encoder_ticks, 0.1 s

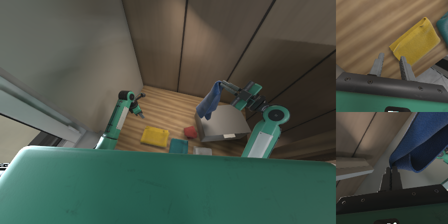R joints 1 8 20 136 73 -70 97, 500 -224 1349, 71 70 -3, -49 46 -74, 2. L joints 14 14 -11 92 31 -102 -43, 538 222 978, -3 -26 -97, -84 -51 16, 36. Torso joints 926. Base. Head 3 58. Camera 123 3 1703, 53 3 -85, 5 -100 0
2061,2136,2276,3590,2881,1246,3147,2,2208,2204,1926,3098,2405,891,1556,36,926,0,0,2048,2082,2707

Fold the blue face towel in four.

2104,2130,2201,3575,2800,1233,3187,0,2207,2204,1926,3097,2406,891,1556,36,927,0,0,2048,2080,2707
